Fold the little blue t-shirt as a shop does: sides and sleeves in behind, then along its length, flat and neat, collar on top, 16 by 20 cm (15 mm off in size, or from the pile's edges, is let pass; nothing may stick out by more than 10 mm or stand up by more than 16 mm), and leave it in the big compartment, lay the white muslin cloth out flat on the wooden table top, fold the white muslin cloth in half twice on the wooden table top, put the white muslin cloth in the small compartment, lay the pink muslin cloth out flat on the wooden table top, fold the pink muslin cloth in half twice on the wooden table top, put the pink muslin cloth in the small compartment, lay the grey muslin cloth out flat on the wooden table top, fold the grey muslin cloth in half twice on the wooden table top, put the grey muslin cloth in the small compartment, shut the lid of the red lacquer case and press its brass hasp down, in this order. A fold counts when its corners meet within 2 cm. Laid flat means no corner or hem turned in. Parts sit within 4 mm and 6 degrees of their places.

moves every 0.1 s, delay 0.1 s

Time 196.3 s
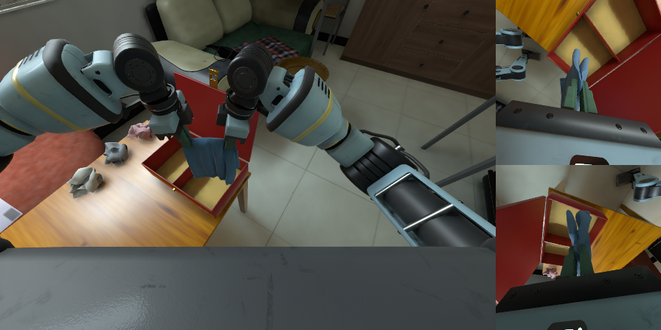C558 R486596323473596500500500400007e565574293 L458593324509600500500500600007e388551284 E500558

hold
hold
R500500500
hold
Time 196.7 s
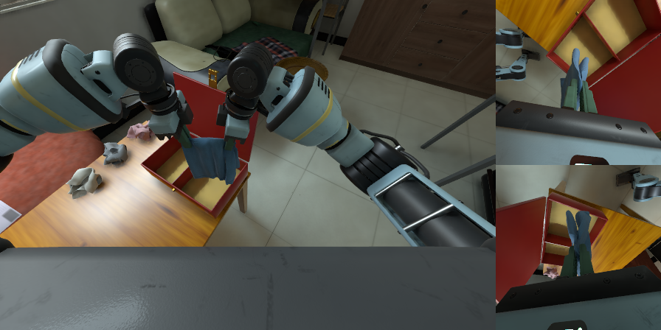C558 R486596323473596500500500400007e565574293 L458593324509600500500500600007e388551284 E500558

hold
hold
R499500501500502500500 L499500502500502500500
R498500501501504500500e503495502 L498500504501504500500
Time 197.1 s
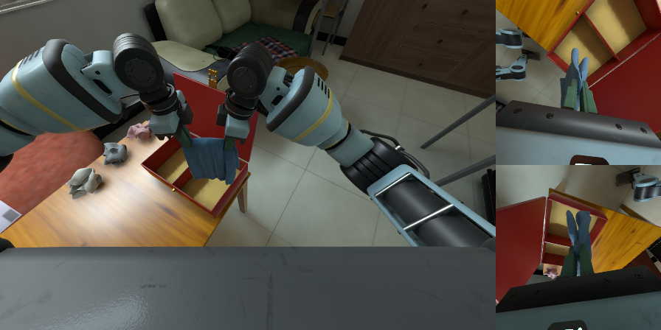C558 R486596323473596500500500400007e564574293 L458593324509600500500500600007e388551284 E500558

R497500502501506500500e504493503 L498500507501506500500
R497500502501508500500 L497500510501508500500
R496501503501509500500 L497501512501509500500
R495502503502510500500 L497501512502510500500
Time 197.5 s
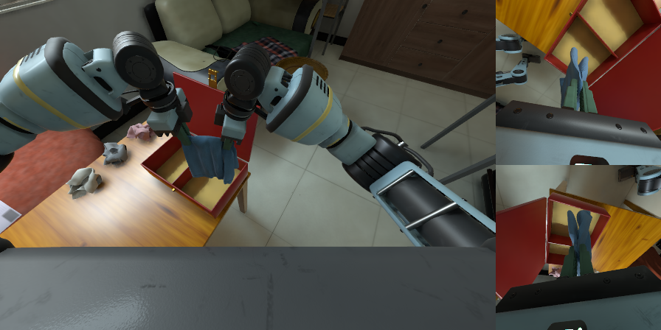C558 R485596324473596504490502400007e565572294 L457593328509600501510498599007e389551285 E500558

R495502503502510500500e498499500 L497502512502510500500
R495502503502510500500 L497502513502509500500
R495502503502510500500 L498502513502510499500
R495502503502510499500 L498502513502510499500
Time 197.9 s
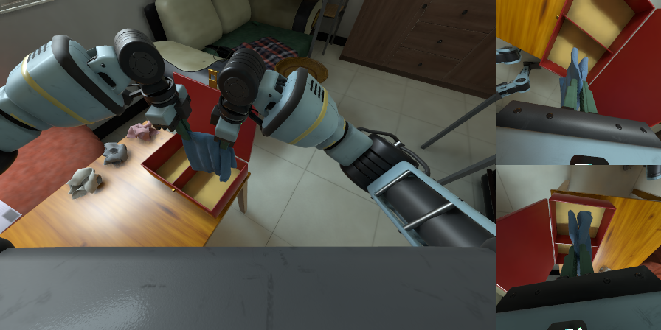C558 R482598325474596511475505403007e563573294 L456594334509600502525495597007e390551285 E500558

R495502504502510499500 L498503513502509499500
R495503506502510499500 L499503513503509499500
R495505506502510499500 L500504514503510499500
R496505506502509499500 L500504515503510499500
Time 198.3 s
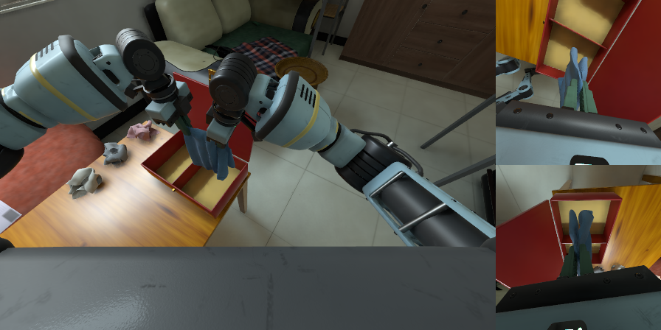C558 R480599327478596518461508408007e560573294 L455596339512599504538492592007e392552286 E500558

R496505507502509499500 L500505514502509500500
R496504507503509499500 L500505513502508500500
R497504505502507499500 L500504510502507499500
R498503503501505500500 L501502507501505499500
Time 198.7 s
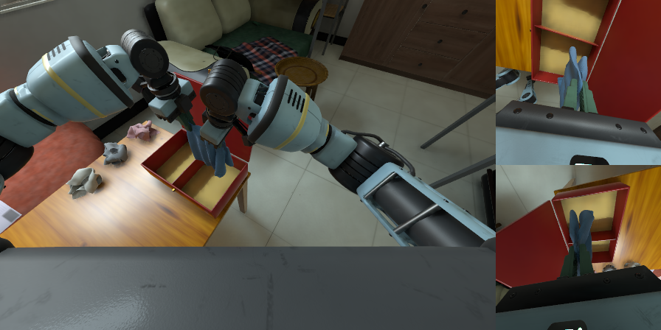C558 R478601330482596524450512414007e557573293 L455598345513599505550489586007e394552288 E500558

hold
L500500501
hold
hold
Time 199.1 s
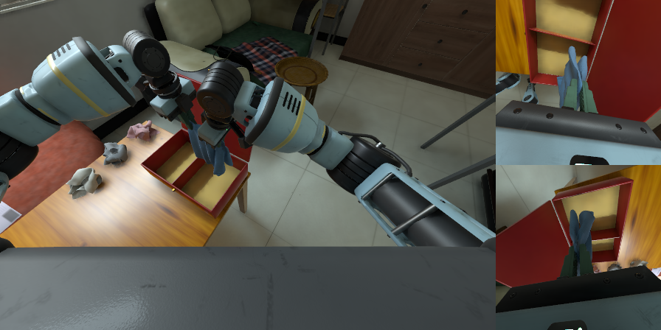C558 R478601330483595525447512416007e557573293 L455598347514599505553488584007e395552288 E500558

hold
hold
hold
hold
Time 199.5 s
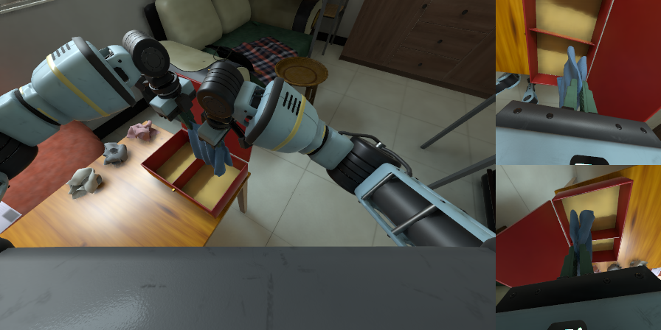C558 R478601330483595525447512416007e557573293 L455598347514599505553488584007e395552288 E500558

hold
hold
hold
hold
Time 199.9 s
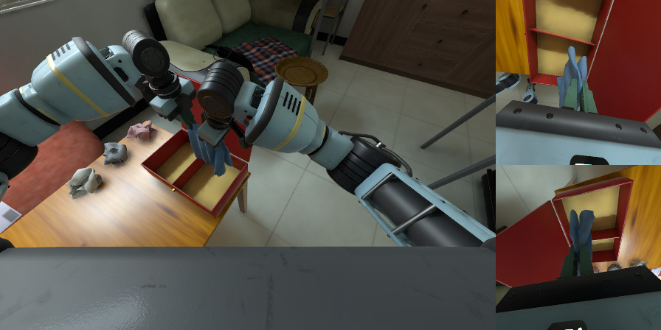C558 R478601330483595525447512416007e557573293 L455598347514599505553488584007e395552288 E500558

hold
R501503501 L501503500501500500500
R501506501501499499500 L501506500
R502510502502498499500 L501510500501499499500
R502513503502498499500 L501513500502498499500
R503515503502498499500 L501515501503497499500
